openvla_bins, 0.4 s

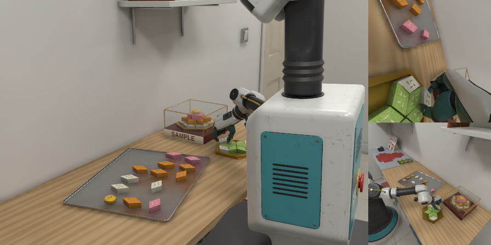R 159 68 1605, 3 70 71, -100 -1 6, 16, tips 14 25 125, 15 69 126, 6 44 66, -10 41 59, -21 41 53. Base. Camera 610, -2 -95 -32

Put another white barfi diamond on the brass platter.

126 132 130 123 140 90 4 128 128 128 128 128 128 128 128 128 128 128 128 128 128 128 128 128 128
